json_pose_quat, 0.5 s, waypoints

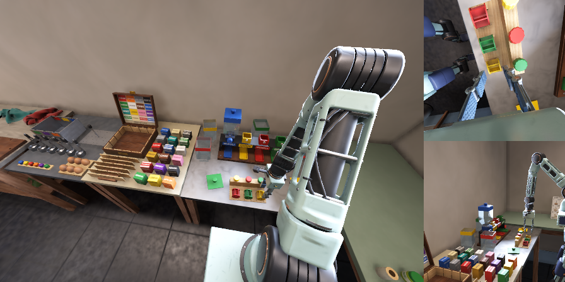R 354 -81 99, 0 0 -100, 100 7 0, 48. Base. Camera -2 147 832, 67 10 -74, 15 -99 0
{"arm": {"position": [0.354, -0.081, 0.099], "rotation": [0.000, -0.684, -0.730, 0.000], "gripper": 0.048}, "base": [0.000, 0.000, 0.000]}

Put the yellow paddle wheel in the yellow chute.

{"arm": {"position": [0.353, -0.080, 0.069], "rotation": [-0.001, -0.686, -0.728, -0.002]}}
